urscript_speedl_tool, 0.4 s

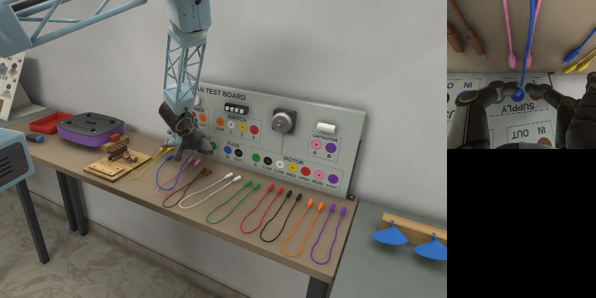R -91 549 1078, 15 74 65, -92 -13 36, 13, tips 0 -19 157, 30 124 157, 0 17 160, -30 124 158. Camera 601, 1 45 89, 100 -2 0

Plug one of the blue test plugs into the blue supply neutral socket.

speedl(in_tool([0.000, 0.000, 0.000, 0.00, 0.00, 0.00]), a=5)
rq_move(251)
set_thumb([0.000, -0.005, 0.000])
set_index([0.000, 0.000, 0.000])
set_middle([0.000, -0.013, 0.000])
set_ring([0.000, 0.000, 0.000])
